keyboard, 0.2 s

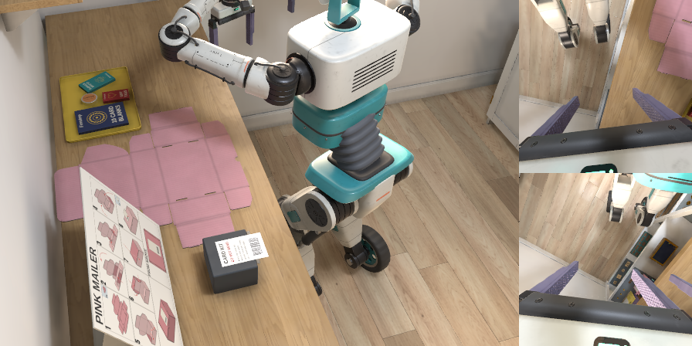R 169 989 1773, 0 100 0, -78 0 -63, 128. L -77 1062 1603, 0 100 0, -77 0 -63, 128. Base. Camera 1199, 1 72 70, 100 -1 0

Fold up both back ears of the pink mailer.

B 28 0 0.0
